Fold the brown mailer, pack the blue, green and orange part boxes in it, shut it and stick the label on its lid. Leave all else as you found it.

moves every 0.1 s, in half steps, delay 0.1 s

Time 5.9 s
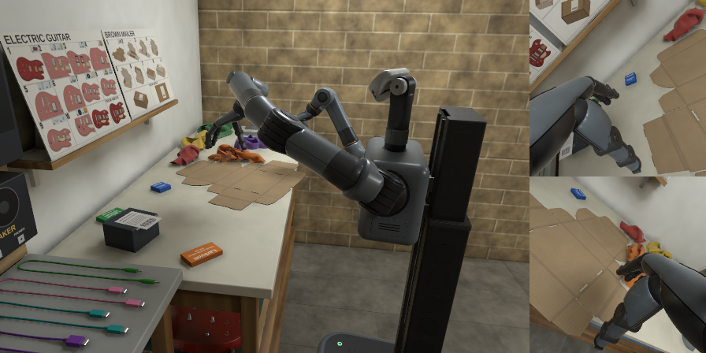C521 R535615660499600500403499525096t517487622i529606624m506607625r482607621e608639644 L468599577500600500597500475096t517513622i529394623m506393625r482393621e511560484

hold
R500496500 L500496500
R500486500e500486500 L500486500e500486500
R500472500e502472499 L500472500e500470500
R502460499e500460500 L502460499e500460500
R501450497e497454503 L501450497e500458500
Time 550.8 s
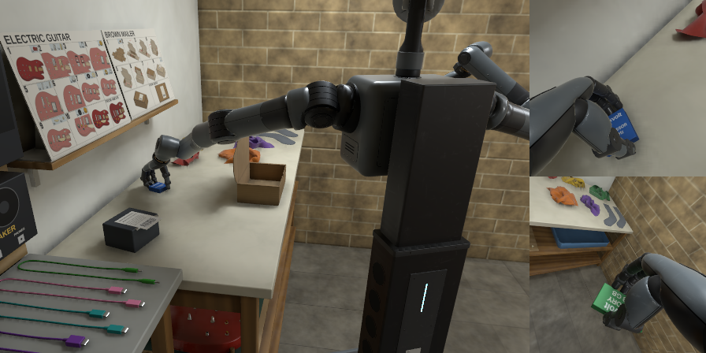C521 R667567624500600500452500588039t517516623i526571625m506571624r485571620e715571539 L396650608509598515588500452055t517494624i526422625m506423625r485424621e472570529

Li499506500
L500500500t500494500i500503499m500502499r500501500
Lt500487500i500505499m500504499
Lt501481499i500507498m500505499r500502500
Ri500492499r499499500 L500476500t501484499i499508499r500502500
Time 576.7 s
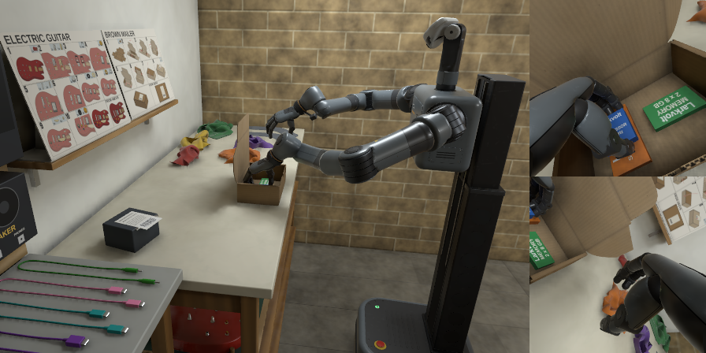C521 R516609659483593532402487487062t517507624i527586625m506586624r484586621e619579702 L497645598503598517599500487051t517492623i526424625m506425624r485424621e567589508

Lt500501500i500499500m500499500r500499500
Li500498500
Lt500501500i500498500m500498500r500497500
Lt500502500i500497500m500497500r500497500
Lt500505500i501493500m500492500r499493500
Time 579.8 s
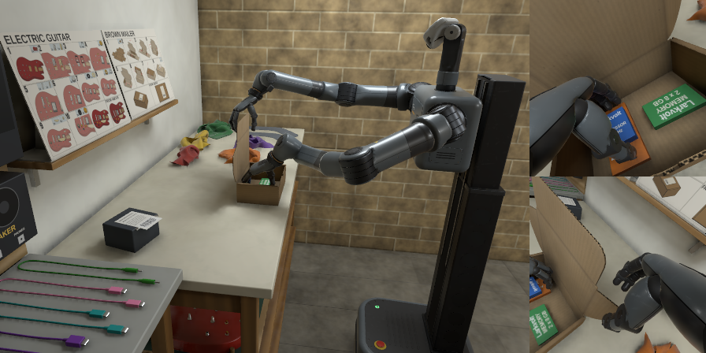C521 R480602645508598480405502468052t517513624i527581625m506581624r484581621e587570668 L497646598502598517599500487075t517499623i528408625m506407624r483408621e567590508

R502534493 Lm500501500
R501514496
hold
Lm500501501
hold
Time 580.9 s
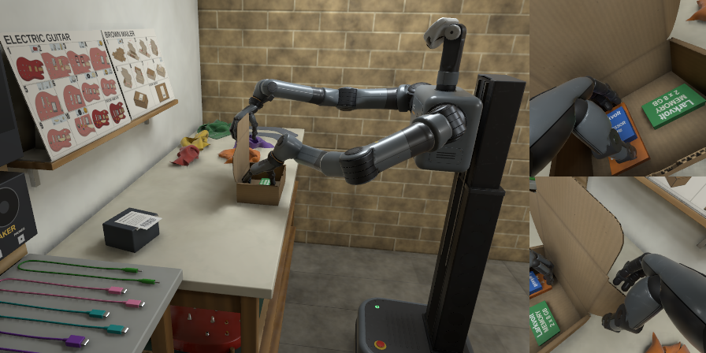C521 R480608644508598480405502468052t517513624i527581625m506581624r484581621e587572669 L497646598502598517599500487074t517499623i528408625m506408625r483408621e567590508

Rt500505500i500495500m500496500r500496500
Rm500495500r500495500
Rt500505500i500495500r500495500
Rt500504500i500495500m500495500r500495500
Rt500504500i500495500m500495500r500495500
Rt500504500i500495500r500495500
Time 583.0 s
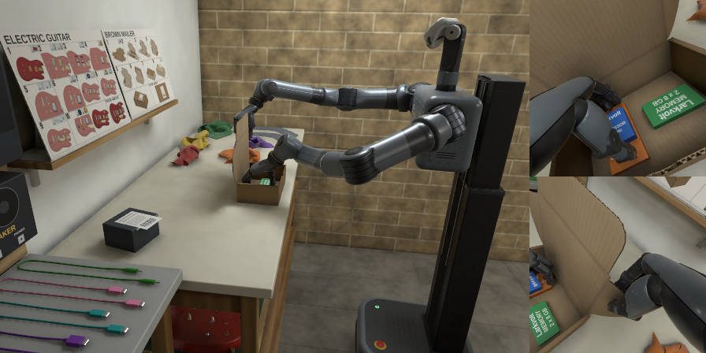C521 R480608644508598480405502468002t517535624i524553625m506553625r487553621e587572669 L497646598502598517599500487074t517499623i528408625m506408625r483408621e567590508

Rt503524491i499489494m500496497r500497499
Rt503525490i499487494r500496498
Rm500495498
Rm500495498
hold
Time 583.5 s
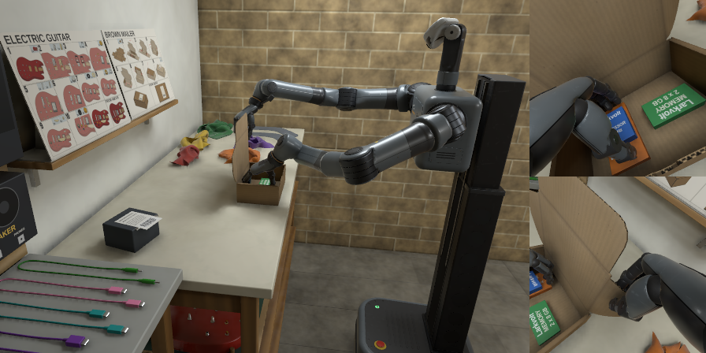C521 R480608644508598480405502468000t516538623i524552624m506553623r487553621e587572669 L497646598502598517599500487074t517499623i528408625m506408625r483408621e567590508

Rt504523490
hold
R500498500500502500500
R503498501500514500500
R507500502500528500500
R509500501500534500500e524510538
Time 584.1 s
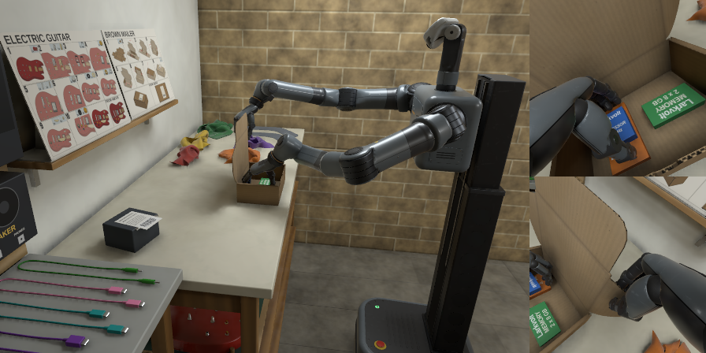C521 R480608644507598480403502475000t517539623i524552624m506553623r487553621e589574673 L497646598502598517599500487074t517499623i528408625m506408625r483408621e567590508

R511500500501534502500
R510498499501536502500
R510500499500536500500
R510500499500536500500
R509500497500536500500
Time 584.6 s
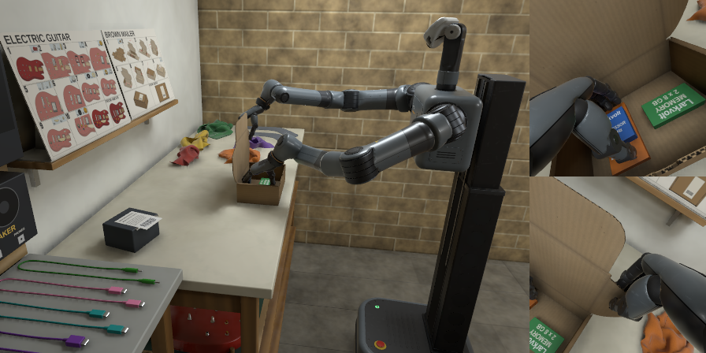C521 R483608645499598479400501509000t517539623i524552624m506553624r487553621e594577680 L497646598502598517599500487074t517499623i528408625m506408625r483408621e567590508

R509498495500536500500m500494497
R509500495500536500500
R509500495502536499500e497498497 L500506500
R509500495502536499500e494494494
R508498493500536500500
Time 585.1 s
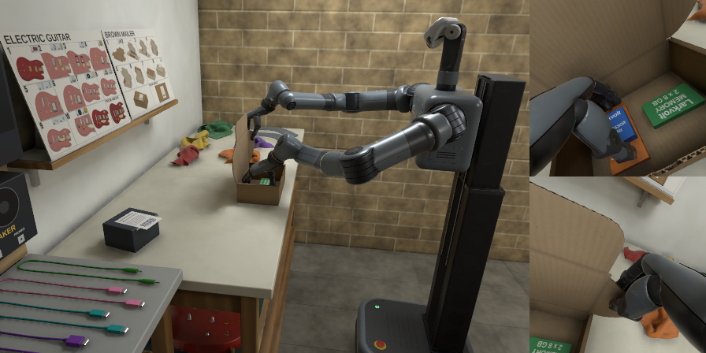C521 R486608644492598481409501542000t517539623i524552624m506553623r487553620e594577680 L497646598502598517599501487074t517499623i528408625m506408624r483408621e567590508

R507498491500536500500 L503506501
R507500491500536500500 Lm500500501
R507498491499536498500
R507498491501536497500
R505500490502534499500
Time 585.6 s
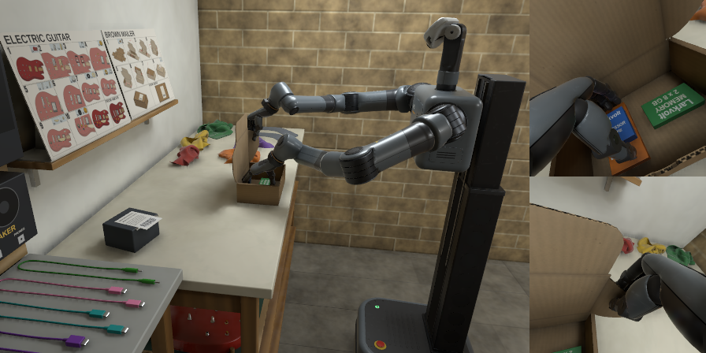C521 R488607643486598485429501570000t517539623i524552624m506553623r487553620e591578675 L497646598501599517599501487074t517499623i528408625m506408625r483408621e567590508

R504500492500524500500
hold
Rt504522491
hold
Rt504519493i499488495 Lt500497500i500501500m500501500r500502500
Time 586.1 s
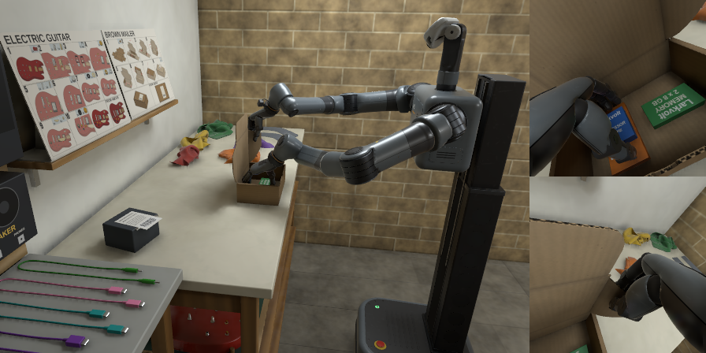C521 R489608642484598487440501580000t517539623i524553624m506553623r487553620e590578672 L497646598501598517599501487074t517498623i528408625m506408625r483408621e567590508

R497498497t501508497i500495498m500498499r500499499 L500504500r500503500
R495500498499498498500t500499500i500501500m500501500r500501500 L500502500t500487501i500506501m500504500
R496500499 L500498500t501477499i499512500m500508500r500501500
R497500499499496498500t500499500i500502500m500502500r500502500 L503492501t501476499i499513500m500509500
R496498501499488498500t500499500i500502500m500502500r500502500 L504456501t500509499i500497499m500499500
R496496506500480500500t500497499i501505500m500505500r500504500 L508414497t500515499i500496499m500496500
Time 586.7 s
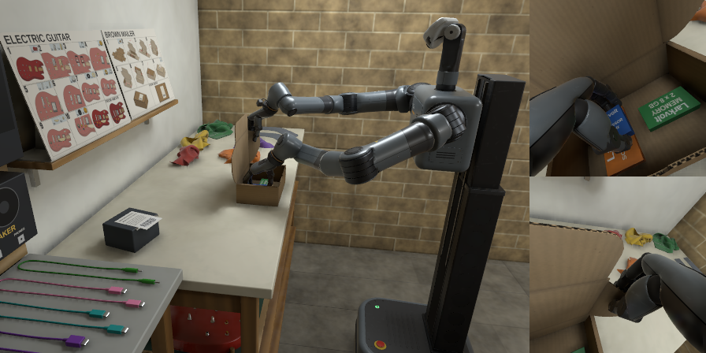C521 R487608642487598486435502576004t516535624i524555624m506555624r487557621e590578672 L498643598503598517599500487053t517484624i527414625m506414625r484411621e567588507

R499494509498478501500t501490499i501512500m500511500r499511500 L514396491495502504500t500517499i500495499m500496500e493450479
R499490509496476501500t501483499i502516500m500514500r498518500 L520402480489504506500t500507500i500498500e496448476
R497486510495476504500t501481500i502519500m500518501r498520499 L521426463483506511500t500501500e504456469
R497484510495476504500t500485501i502516501m500516501r499512500 L516456445474508516500t500497500e511466464
R497484510493476505500t500492501r499507500 L514474438471510519500e516472460
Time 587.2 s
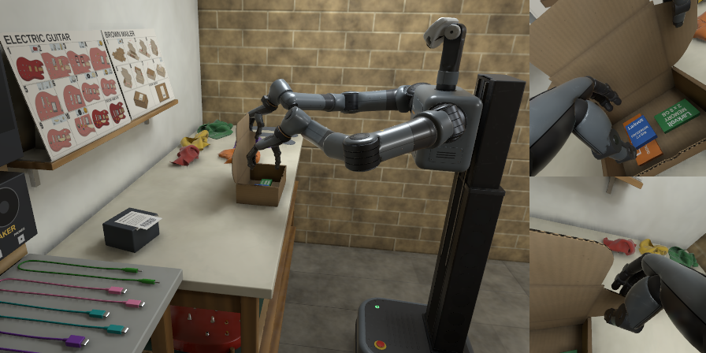C521 R487604644488597480420502559044t517515623i526576625m506576624r485578621e593577678 L502621589494600505598507482070t517497623i527410625m506410625r484411621e567577499

R498482513491476505500 L514478438471510519500e517470460
R500478517489478506500i500501500m500502500 L509478437480506520500
R500474523487480505500 L503478437494502519500
R502474525486482507500 L494486449513498512500
R505478526484484510500e526500531 L487494464527494505500
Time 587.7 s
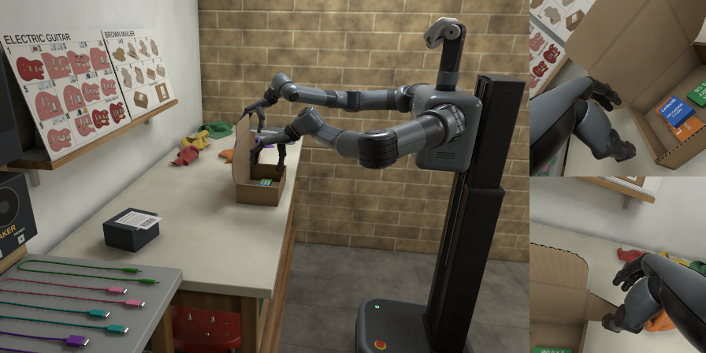C521 R487598648488594468409502541052t517512624i527580625m506581625r484581621e598577685 L503615573477597495595521477069t517496623i527411625m506410625r484411621e575572486

R507488525483490511500e533506533 L483498476535492502500
R511498524479496514500 L483498483537492502500
R514506522480502516500 L484498485537490502500
R517512517480506516500 L484500485536490500500
R515514514481506518500 L484500485536492500500
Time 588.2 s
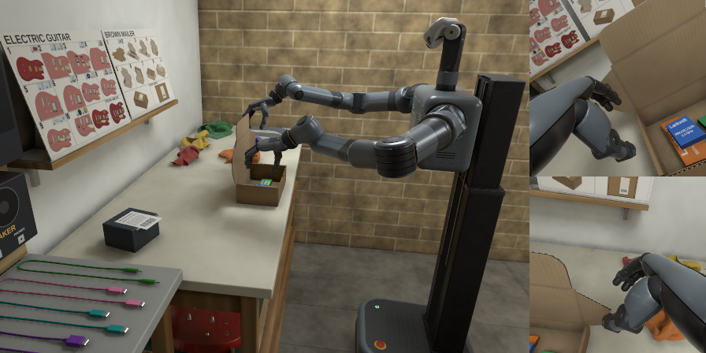C521 R489597654476584452408496539052t517512624i527580625m506581625r484581621e608583693 L498614568475593526596528494069t517496623i527411625m506410625r484411621e584574478

R515516514481506518500 L484500485537492502500
R515518512482508515500 L482502485537492502500
R515520512482508515500 L482502485537492502500e521522488
R515522507481508518500 L485502486537490502500
R516522503481508518500 L484502485537490502500
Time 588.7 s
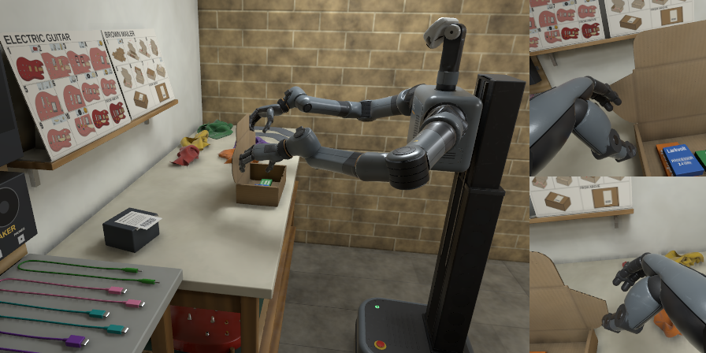C521 R493602657460570441412489547052t517512624i527580625m506581625r484581621e620593698 L493614565470579554595528512069t517496623i527411625m506410625r484411621e590581474

R514524497482506515500 L485502486537492502500
R513526495482506515500 L485502486537492502500
R513528493481508518500 L483504487537492502500
R512528492481508518500 L483504487537492502500
R514528491483508517500 L485502486537490502500
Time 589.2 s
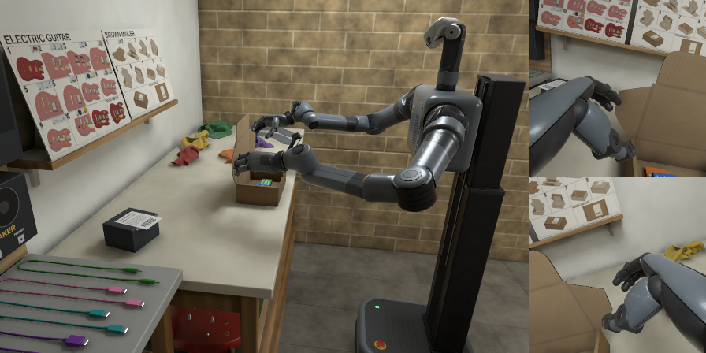C521 R496608656446551433418485555052t517512624i527580625m506581625r484581621e629608693 L488614562464555575593522528069t517496623i527411625m506410625r484411621e597597475

R514528491483506517500 L485502486537490502500
R509520495487504511500 L490502491523494500500
hold
hold
R500500500
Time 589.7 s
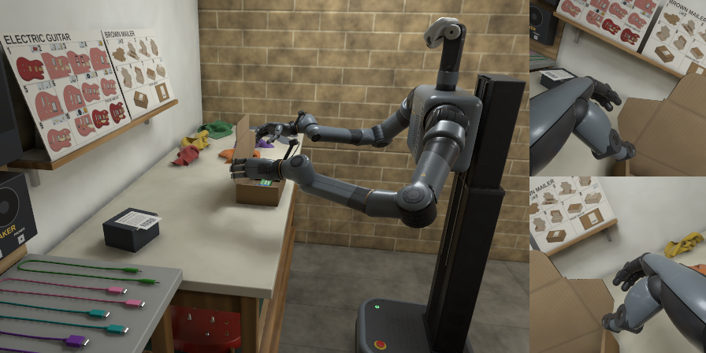C521 R498612654440541431421483559052t517512624i527580625m506581625r484581621e633617687 L486614561461541582592517536069t517496623i527411625m506410625r484411621e600607479

hold
Lt510494502i501494499m500498500
Lt540473497i502481496m500484501r499493500
Lt556448482i504459483m500462495r498481498
Lt545428463i505457476m500452486r496460488
L500500500503500501500t506425454i504468478m500456478r496456479
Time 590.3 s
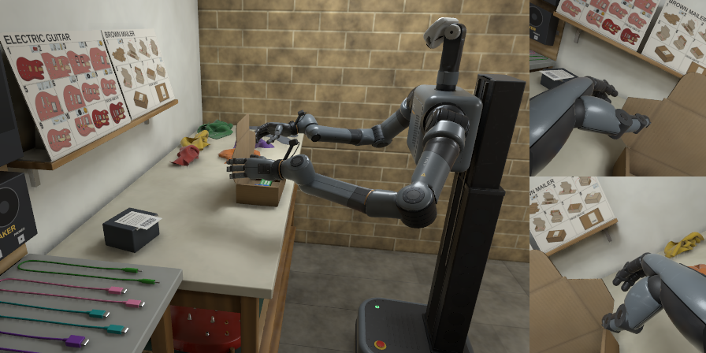C521 R498612654440541431421483559052t517512624i527580625m506581625r484581621e633617687 L486614561461541582592517536059t574450609i531373611m506375621r482390619e600607479

Lm500477485r497471484
L500500500500500500500t483475484i501495494m500489491r499486489
Lt491492496i500502501m500499499r499495495
Lt498499500i497524513m500514509r500504502
Lt502503502i495546513m500540515r503526513
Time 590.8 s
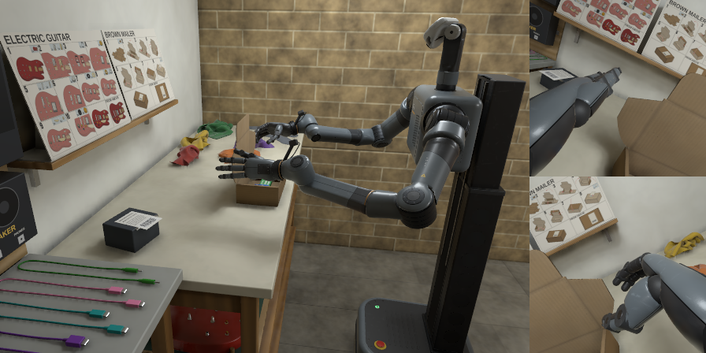C521 R498612654440541431421483559052t517512624i527580625m506581625r484581621e633617687 L486614561460541582592517536023t562399575i532365603m506354608r479360601e601607480

Lt504504503i495550504m500551508r504547511
Lt502503502i497537494m500547496r504549500
R500500500 Lt504504502r503534494
Lt502503502
Li500501499m500504498r501507498
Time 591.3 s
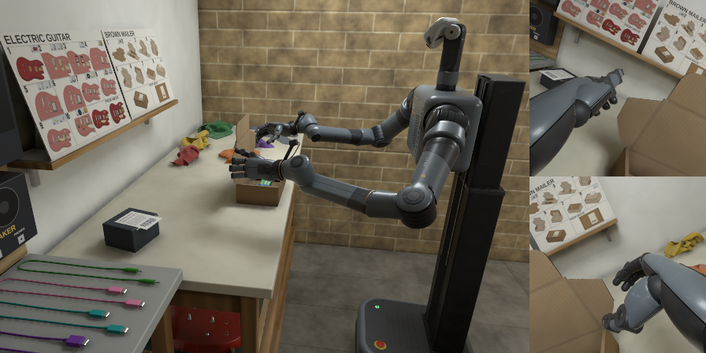C521 R498612654440541431421483559052t517512624i527580625m506581625r484581621e633617687 L486614561460541582592517536000t566404579i527419605m506414612r484418607e601607480

hold
Rt510506501i501508499m500503501 Lr500502499
Rt538525496i503527496m500517503r499509500
Rt553547481i505545486m500544497r498524500
Rt543565464i505549476m500561481r496544491
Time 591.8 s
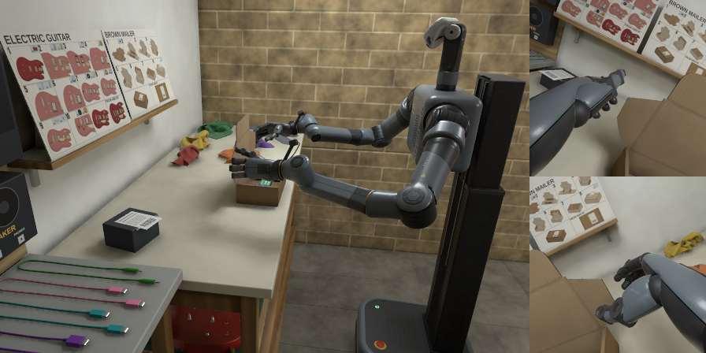C521 R498612654440541431421483559054t553533621i529606621m506600628r484591622e633617687 L486614561460541582592517536000t567405580i527419605m506415611r484421606e601607480

Rt507569455i504535477m500547480r495548481
hold
Rt485524483i501505495m500511490r498516488
Rt491508495i499495504m500504496r499508492
Rt498501500i497476513m500488507r500498501
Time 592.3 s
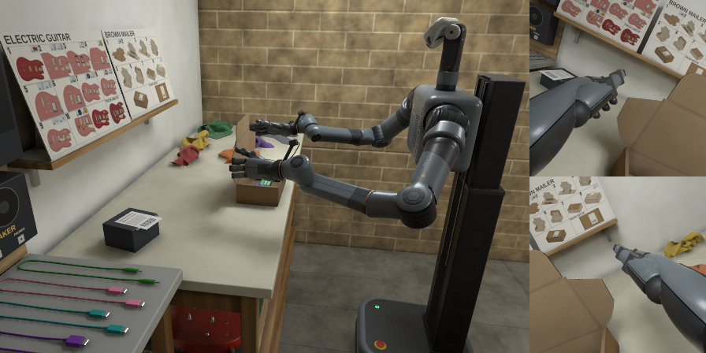C521 R498612654440541431421483559027t562601575i533639600m506650605r479639602e633617687 L486614561460541582592517536000t567405580i527419605m506415611r484421606e601607480

Rt503497503i495455511m500460515r503475511
Rt504495503i495452501m500448509r505452511
Rt504496503i497465493m500453497r505447500
Rt502497502m500473492r503466494
Rt501498501m500488495r501486495
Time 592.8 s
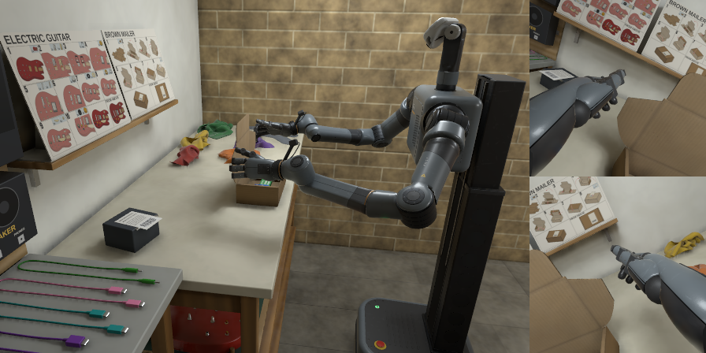C521 R498612654440541431421483559000t566597579i527582606m506589613r484583608e633617687 L486614561460541582592517536000t567405580i527419605m506415611r484421606e601607480

Rt502498501m500496498r500495497
L498500501
R482494496489504500500t501499500 L477494506511498496500
R460488489475508501500 L448488514525494493500
R447486483468510501500 L430486517533494490500e457518552
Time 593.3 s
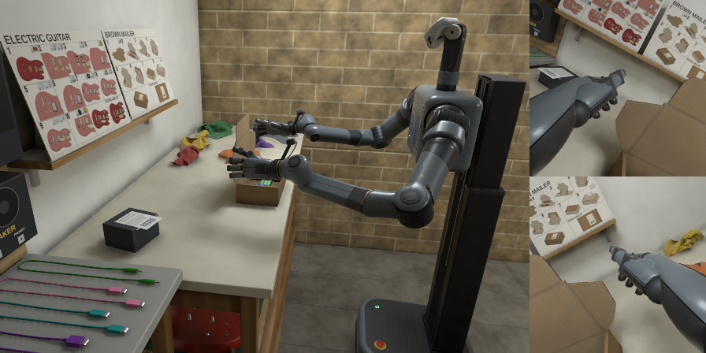C521 R494610653438534429423488562000t567595579i527581605m506585611r484579605e629619683 L481612563460534585591511539000t567405580i527419605m506415611r484421606e597610484

R447486483466512500500 L428486517535494490500e455512552
R453484481466508500500 L445482524533498490500
R461484476468500499500 L465484532530506489500
R467484474468494499500 L477484536530510489500
R470486470468490499500 L481486536529512487500
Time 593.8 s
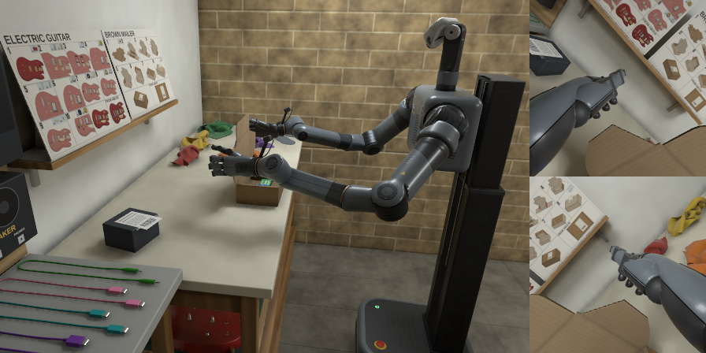C521 R481605647436511424424510564000t567595579i527581605m506585611r484579605e618620672 L467607570464510593592489537000t567405580i527419605m506415611r484421606e586609495

R470488470468490499500e471476502 L484488538529514487500
R470488470467490497500 L483486536529514487500
R473490467474492499500 L486490537522512490500
R479492465485494499500 L490492538515506495500
R496496472493498498500 L508496527508500497500
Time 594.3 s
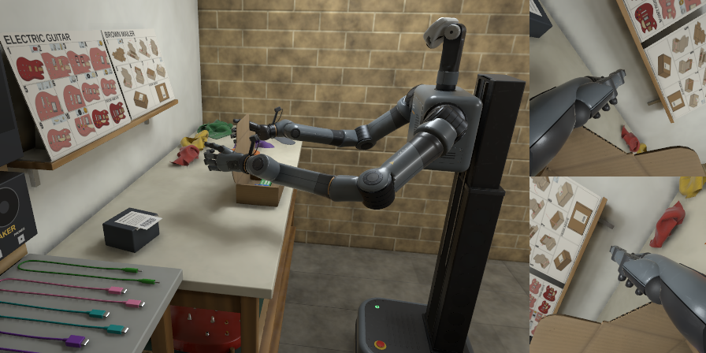C521 R473602638444491418419526553000t567595579i527581605m506585611r484579605e610614671 L463604581475490596594473522000t567405580i527419605m506415611r484421606e578604500

R517498483497504499500 L527498510502496499500
R527498486498508501500 L537498504500490500500
R527496482501510502500 L541498507500484500500
R525496476501516502500 L540498516500480500500
R523498475498520501500e523544417 L537498521501476502500
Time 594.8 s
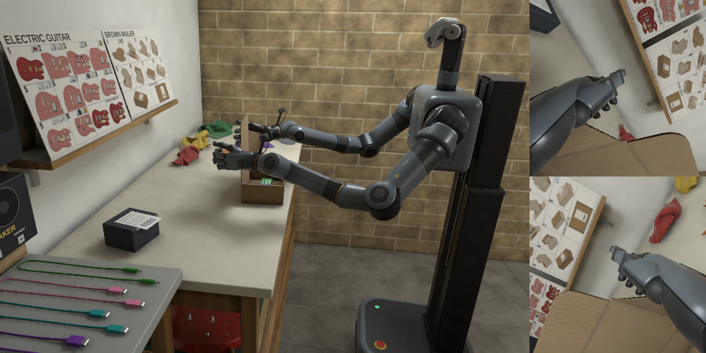C521 R479602633437490423423527559000t567595579i527581605m506585611r484579605e615624659 L472604583465491593591472531000t567405580i527419605m506415611r484421606e588619506

R517498481498514501500 L524498513503482501500
hold
L501498502
hold
R499498498500502500500 L501500504500498500500
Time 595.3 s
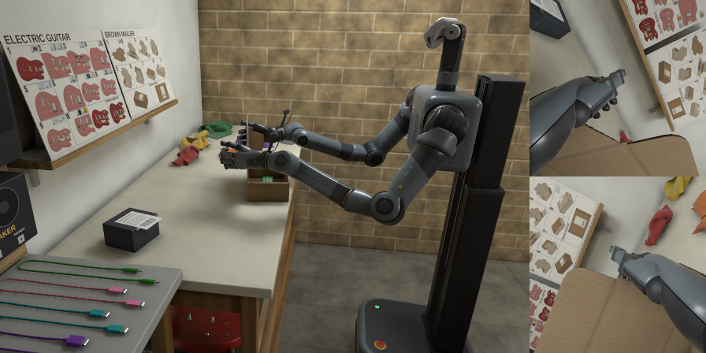C521 R481602631433490426427527563000t567595579i527581605m506585611r484579605e617628653 L475604585458490590589473538000t567405580i527419605m506415611r484421606e593625513

R502498493500506500500 L506500511500496500500
R505500490500510500500e505508466 L509500518500490500500e513516536
R505498485500510500500e506508464 L510498522500488500500e515520548
R503498486500510500500e504506463 L509498524500490500500
R502498482498508501500e503504467 L510498528502492499500
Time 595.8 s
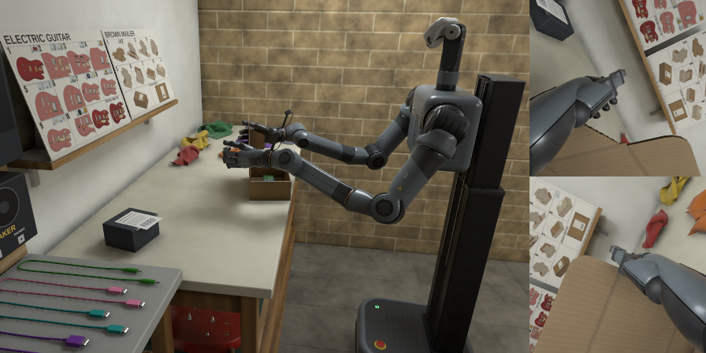C521 R482602630428491432432527568000t567595579i527581605m506585611r484581605e618629646 L476604588453491588586473544000t567405580i527419605m506415611r484421606e596629520

R501498474496506501500e502502470 L508498533503492501500
R500498470r500496501e500502470 L507498536503492501500
R500498481e498502477 L504500528
R499498490498504501500e499500485 L502500518
R500498494e499500492
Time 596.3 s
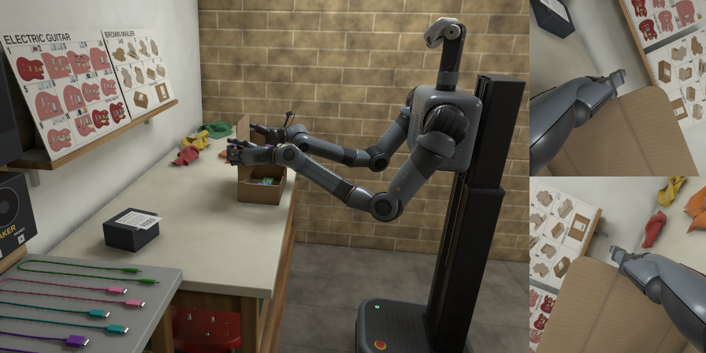C521 R482602626425490434434527570000t567595579i527581605m506585611r484579606e618630641 L478604595449490586584473547000t567405580i527419605m506415611r484421606e598631529

Re499500496
hold
R499498498499500498500
R499498492499494490500 L501498504499506492500
R500500483496486478500e483484566 L503498508497512480500
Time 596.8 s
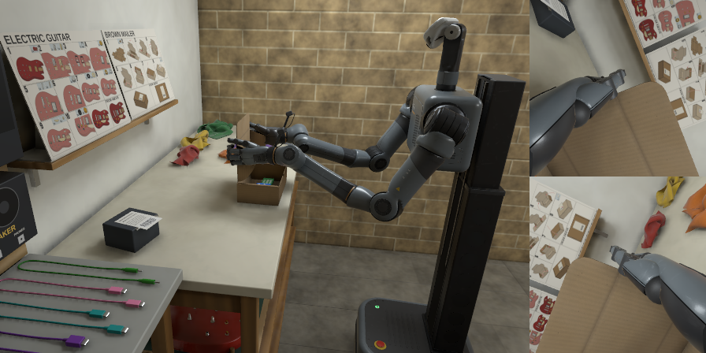C521 R482602625426492433434529569000t567595579i527581605m506585611r484578606e618629644 L478604596450492586584471545000t567405580i527419605m506415611r484421606e597630527

R496506484497488469500e474470582 L499502509494512470500
R492508490498496465500e465462563 L494506513492506465500
R487510494495500462500 L490508514493502462500r500502500
R483512495495500462500 L488512515495502462500
R483514493495500462500r500498499 L486514514495502462500r500503500
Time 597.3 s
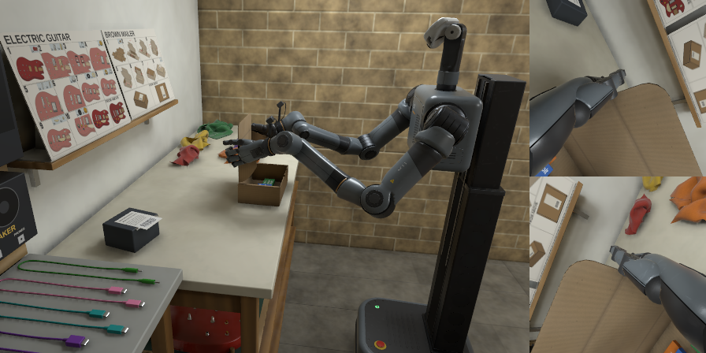C521 R480604624431513429443551565000t567595579i527581605m506585611r484579606e609620658 L476606596456513589574449544000t567405580i527419605m506415611r484419606e585621519

R483516493495500462500 L486514514495500462500
R483518493494500460500 L488514515494500460500r500503500
R482518492494500460500r500499500 L487516517494500460500r500503500
R483516483495502463500 L488514526495500463500r500503500
R483514470496502470500t498501500e460456478 L493512534496500470500r500503500
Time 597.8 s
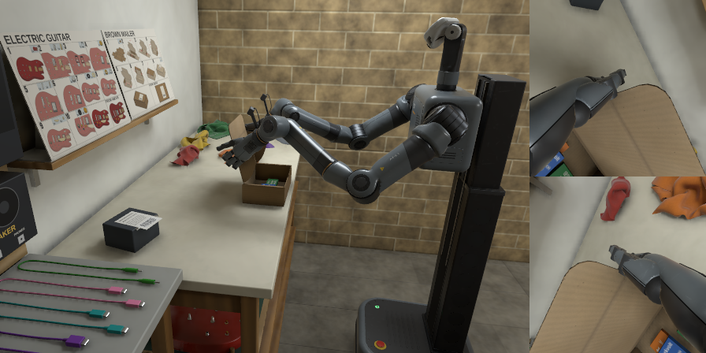C521 R476607625439534428464569563000t568595579i527581605m506585611r484579605e597608656 L472609597465534587554431549000t567405579i527419605m506415611r484420606e575610524

R490508467496500482500r500499501 L500508536498500482500
R497504467t498500501 Lr500504500
R509502465501500508500 L520498531505500507500
R521502463504500522500r500497500 L532500529506498521500r500505500e528534488
R526504461504500530500t499499502r500496500 L537504527508498529500e538544482
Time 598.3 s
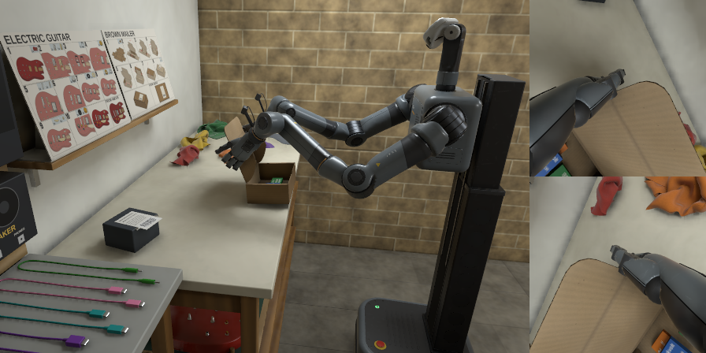C521 R477608624439534428464569563000t566596578i527581605m506585611r484580606e598609657 L474610597464535587554432550000t567405579i527419605m506415611r484420605e575611523

R526510461503500531500 L535508528509500531500r501506500
R523514462503500531500 L533514526511500530500
R521520463501500532500 L531518527511500530500
R521524463499500532500r500497500 L531522527513498529500
R521528463499500532500 L531526527513498531500
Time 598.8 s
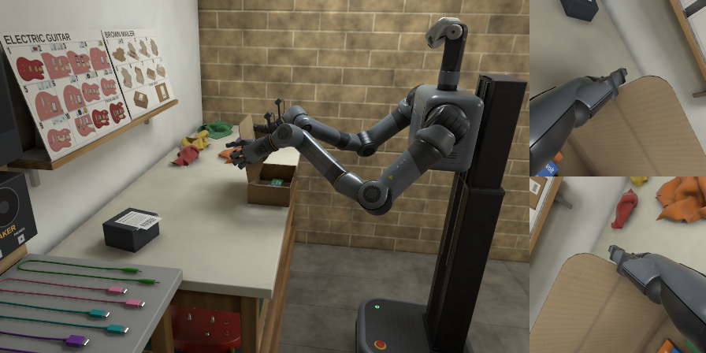C521 R486605623431518430445550567000t570593579i527581605m506585611r484579606e612622660 L482608596457520588573450547000t570407579i527419605m506415611r484422605e587621517

R519532464498500530500t497501502 L531532527513500529500t495498501
R478508504497500486500 L478508504499500485500
Lr500502500
Rt493504500 Lt494497501
Rt496503499r500501500 Lt497498500r500497500
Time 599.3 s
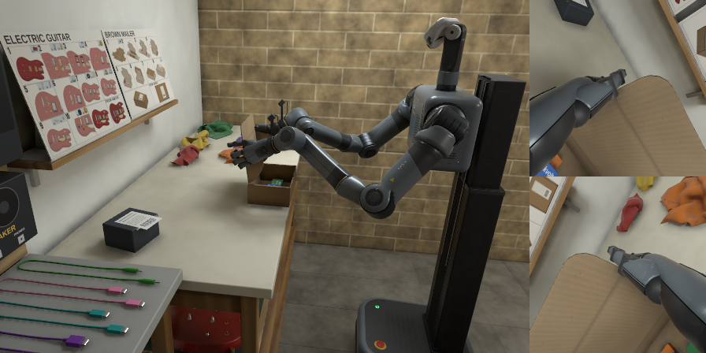C521 R484606624432519429445550567000t570592581i527581605m506585611r484577606e611621661 L480608596457521588573451547000t569407580i527419605m506415611r485425605e586621516

Rt494504499r500502500
Rt494504499 Lr500497500
Lt496498500r500498500
R494512496r500501500
R497512492t495502499 L500512506
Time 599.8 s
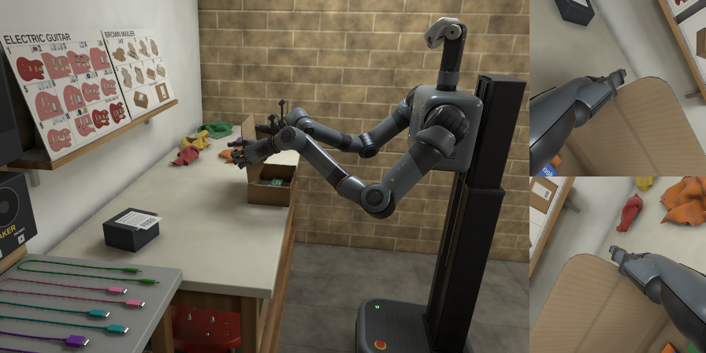C521 R485605623432519429445549567000t567595580i527581605m506585611r484579606e612621661 L481607596457520588573451547000t567405580i527419605m506415611r484421605e586621516

R499514490499502503500 L503512509503498501500t497498499
R507512489500502513500 L511512507504498511500
R519508487499500522500 L521510505506500521500
R525508487501500525500t496502500 L527508503505500526500
R525508487501502527500 L527510503507498525500
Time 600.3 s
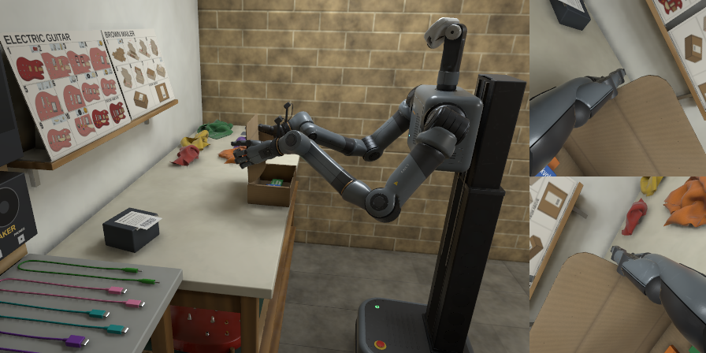C521 R489605622430511430438540568000t565596579i527581605m506585611r484580605e618626660 L486607595454513588579461547000t567405579i527419605m506415611r484421605e593626515

R523508487501502527500 L525510504508498527500t496499501
R521510486501500525500r500499500 L523510505507500525500r500501501
R510510488499500515500 L513510506505500513500
Rt497502501 L503510508
R495510491498502501500
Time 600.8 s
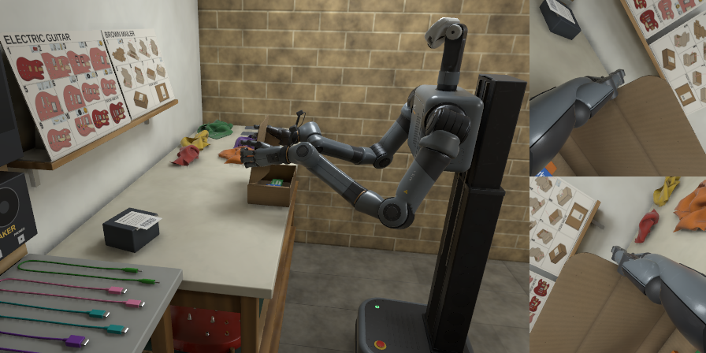C521 R494604621429501430433527569000t565596579i527581605m506585611r484580605e626631657 L491606595453503588585473546000t566405579i527419605m506415611r484421606e602631516

Rt498501501
Rt497501501 Lt498499501r500500499
R497512491496502501500t497501500 L499510509503498501500
R507516489498502507500r500498500e517510488 L511514507503498508500
R519520487500502513500e529516487 L522520507504498511500
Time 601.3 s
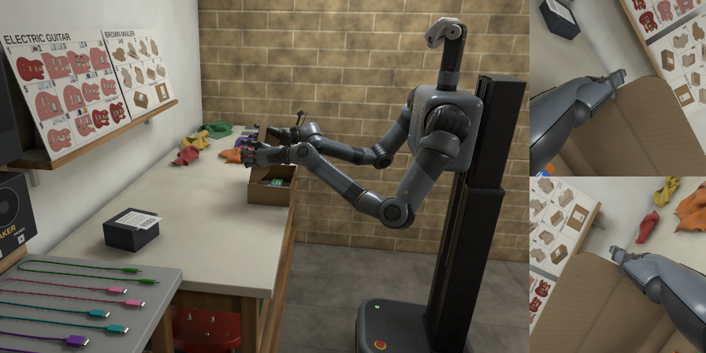C521 R496604621428499430432525569000t567595579i527581605m506585611r484579605e627632657 L492606594453501588585475546000t568406580i527419605m506415611r484421605e604632517

R522522486499502515500e537520472 L526522508505498513500
R520524484498502513500e538522457 L524524508505500513500
R520526484498500511500 L522526507504500511500t495498500
R520526484498500511500 L522530507505498509500
R517528483498502511500 L520530510505498509500
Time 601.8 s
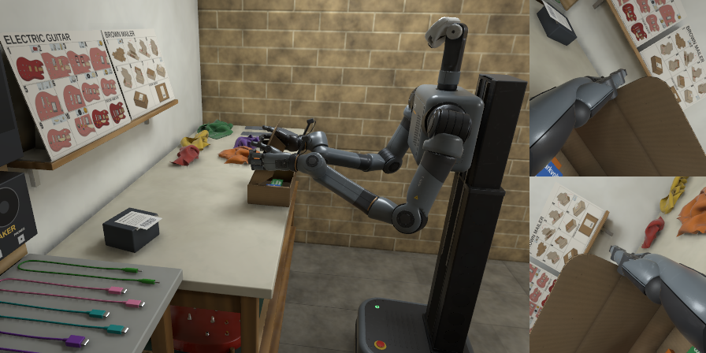C521 R503607620429492430430513570000t567595579i527581605m506585611r484580605e637636651 L500609593452493588587485546000t568406580i527419605m506415611r484421605e616637522

R515530484496502512500 L519530510504500511500t495497500
R515530484496500512500t496502501 L519532510505500513500t495497500
R514530485495500510500 L517532511506500511500r500502500
R505526485495500504500r500496500 L508528512505498502500t494497500r500503500
Rt494503500 L500524513t493497500r500504500
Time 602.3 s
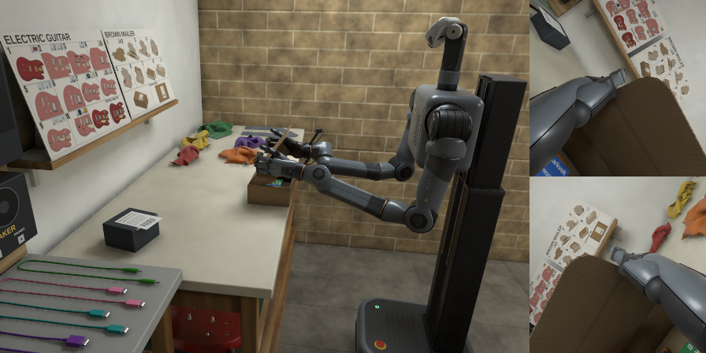C521 R509610619431484430429502570000t569594580i527581605m506585611r484582606e644639638 L505612592455485588589497545000t568405579i527419605m506415611r484418606e628640532

Rt494503500r501494500 Lr500505500
hold
R490518489t494503500r501493500 L492520513r501506500
R480516490 L484518514
R471514491r501493500 L474514518
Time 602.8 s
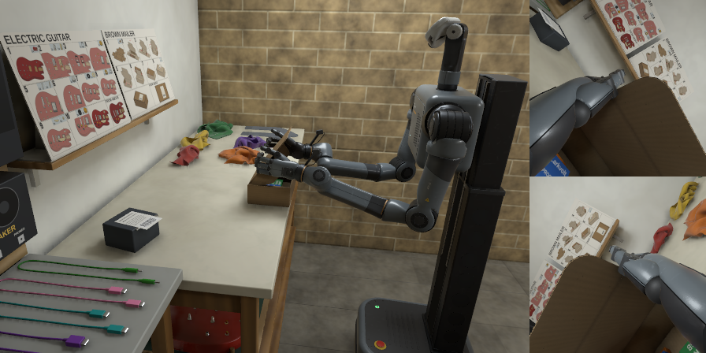C521 R509610619431484430429502570000t567595580i527581605m506585611r484580606e644639638 L505612592455485588589498546000t566405579i527419605m506415611r484420606e627640533

R463514492r501493499 L468516518r500505499
R461516491 L464516519t496498501
R462516490 L466516518
R469514492t494503500 L471514515506500494500
R478510499487500494500e486496503 L480512505510500492500
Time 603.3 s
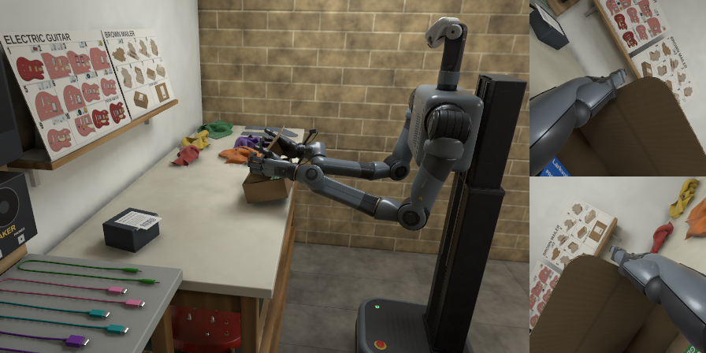C521 R502610621430485430429503571000t567595580i527581605m506585611r484579605e638638638 L497612593454486588589496546000t568406580i527419605m506415611r484421605e621639534

R486510507482498492500e492498520 L488510496515500488500t494497500
R489510510481498490500e497498533 L490510491516500486500
R493510509484498485500e497496546 L492510490513502483500e490498465
R496506508488496483500t498501499r500499500e496492554 L495506493510502481500t498499500e482494449
R499504503490496484500r500501500 L499502496505502483500r500499500e481492454
